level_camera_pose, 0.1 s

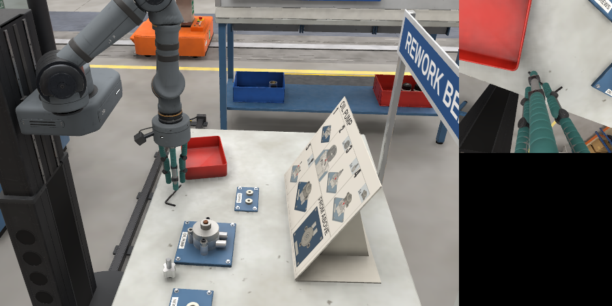R -160 760 1098, 0 100 0, 92 0 -40, 30. Camera 794, 0 52 85, 100 1 0
R460690525500600500592500460030

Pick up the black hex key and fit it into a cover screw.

R460690524
